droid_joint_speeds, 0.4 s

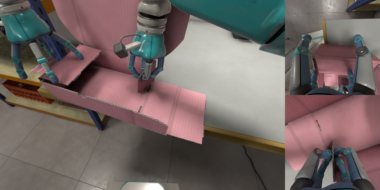R joints 49 5 -47 72 48 -97 53, 424 4 834, -11 9 -99, 99 10 -10, 1, tips 0 -5 119, 9 0 119, 0 10 119, -7 0 118. L joints 73 57 -93 97 94 -61 -98, 432 250 865, -10 -12 -99, 85 50 -15, 126, tips 0 72 123, 72 0 123, 0 -73 123, -73 0 123. Torso joints 502. Base. Head 1 51. Camera 152 2 1090, 63 1 -78, 2 -100 0

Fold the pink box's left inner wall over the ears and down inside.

[0.00, -0.02, -0.01, -0.06, -0.01, 0.04, -0.02, 1.00, 0.000, 0.000, 0.000, 0.000, 0.000, 0.000, 0.000, 0.000, 0.000, 0.000, 0.000, 0.000, -0.13, 0.02, 0.11, -0.01, 0.15, 0.20, 0.46, 0.00, 0.000, 0.000, 0.000, 0.000, 0.000, 0.000, 0.000, 0.000, 0.000, 0.000, 0.000, 0.000, 0.000, 0.000, 0.000, 0.000, 0.00, 0.00]
